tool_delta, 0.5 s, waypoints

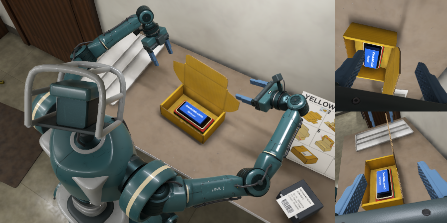R 251 1062 765, -68 39 62, 67 -1 74, 80. L -63 1157 1016, 31 91 -27, 67 0 75, 80. Base. Camera 1366, -3 84 54, 100 4 0

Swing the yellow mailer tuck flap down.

R500500518 L489520469500484500500 B500500500
